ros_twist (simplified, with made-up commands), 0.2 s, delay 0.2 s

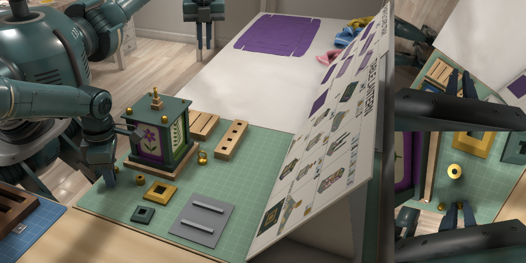R 314 -131 14, 0 0 -100, 49 -87 0, 14. L 381 283 202, 0 0 -100, 91 42 0, 11. Base. Camera 761 -589 563, -35 74 -57, 91 41 -3

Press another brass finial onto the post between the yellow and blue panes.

right_twist: {linear: {x: 0.001, y: 0.000, z: 0.155}, angular: {x: 0.00, y: 0.00, z: 0.00}}
right_gripper: {position: 0.007}
left_twist: {linear: {x: 0.000, y: 0.000, z: 0.000}, angular: {x: 0.00, y: 0.00, z: 0.00}}
left_gripper: {position: 0.011}
cmd_vel: {linear: {x: 0.000, y: 0.000}, angular: {z: 0.00}}
